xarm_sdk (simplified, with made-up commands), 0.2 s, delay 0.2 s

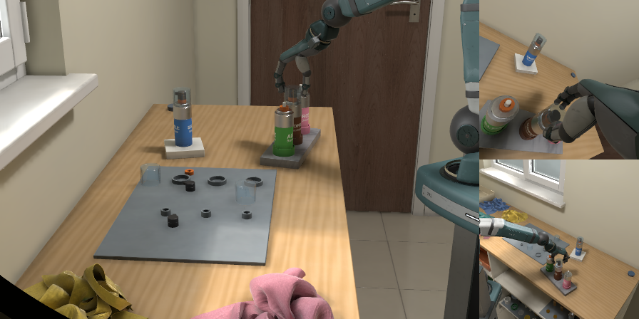R 260 -438 969, 0 0 -100, 39 -92 0, 50, tips 15 14 124, 24 79 126, 6 79 125. Base. Camera 1145 991 1411, -42 -83 -35, -89 46 -1
arm.set_servo_cartesian([259.8, -438.1, 968.6, -180.0, 0.0, 22.7])
arm.set_gripper_position(441)
arm.move_thumb(15.1, 14.0, 124.4)
arm.move_index(24.0, 78.8, 125.5)
arm.move_middle(6.4, 78.9, 125.2)
base.move(0.0, 0.0, 0.0)

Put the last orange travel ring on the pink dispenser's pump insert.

arm.set_servo_cartesian([259.3, -438.7, 995.9, -180.0, -0.1, 22.7])
arm.set_gripper_position(500)
arm.move_thumb(15.1, 10.6, 124.4)
arm.move_index(24.0, 82.5, 125.6)
arm.move_middle(6.3, 82.6, 125.2)
base.move(-0.2, 0.0, 0.0)
